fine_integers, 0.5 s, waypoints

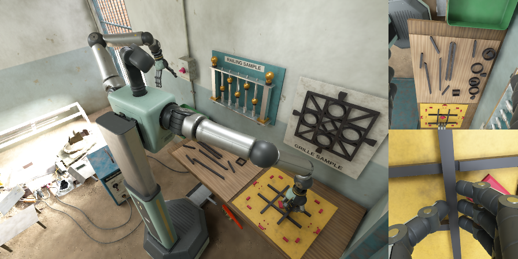R 276 -725 48, 0 0 -100, 24 97 0, 7, tips 0 -14 144, 23 11 146, 0 11 146, -23 11 147. L 444 244 488, 5 -17 -98, 98 -17 8, 126, tips 0 76 145, 23 -74 147, 0 -74 147, -23 -74 147. Base. Camera -403 -732 1058, 57 53 -63, 61 -78 -10
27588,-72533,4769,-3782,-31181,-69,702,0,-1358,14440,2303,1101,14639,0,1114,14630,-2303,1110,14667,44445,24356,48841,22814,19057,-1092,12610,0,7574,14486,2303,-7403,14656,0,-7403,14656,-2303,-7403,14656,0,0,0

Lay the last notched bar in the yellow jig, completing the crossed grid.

27523,-72420,4092,-3771,-31220,8,0,0,-147,13935,2303,422,14377,0,445,14362,-2303,347,14374,44413,24382,48844,22812,19052,-1095,12610,0,7574,14486,2303,-7403,14656,0,-7403,14656,-2303,-7403,14656,3,12,1
